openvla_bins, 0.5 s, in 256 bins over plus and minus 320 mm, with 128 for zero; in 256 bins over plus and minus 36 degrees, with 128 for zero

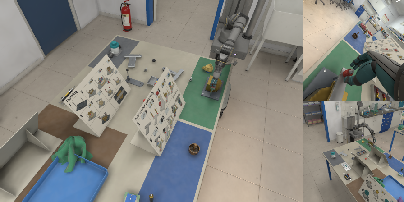R 405 -114 1265, 1 64 77, -55 64 -53, 33, tips 12 17 105, 18 62 106, 3 62 105. Base. Camera 1032, -1 -64 -77

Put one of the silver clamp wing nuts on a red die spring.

147 114 118 127 95 89 104 128 128 128 128 128 128 128 128 128 128 128 128
